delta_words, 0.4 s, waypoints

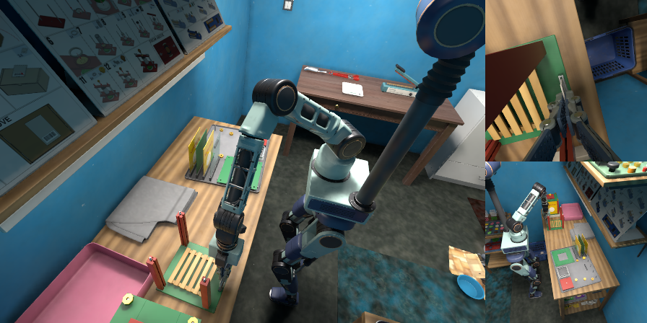R -6 863 350, -4 99 -13, 94 -1 -33, 1. Base. Camera 928, 5 68 73, 100 -7 0

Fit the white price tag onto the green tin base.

R right 1 down 6 tipaway 4 tipright 1 close 1 B500500500
